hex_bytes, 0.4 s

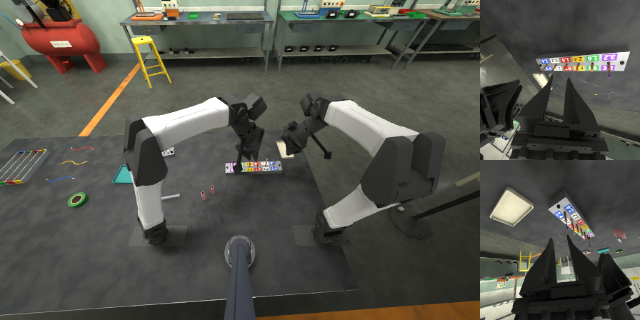R 208 506 441, -47 86 19, -38 -1 -92, 26. L 49 492 388, 38 91 17, -86 28 42, 26. Head 0 52. Camera 638, 0 79 62, 100 0 0

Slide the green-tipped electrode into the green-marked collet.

800800800800800800A8071487C88D75184C49EA82800800
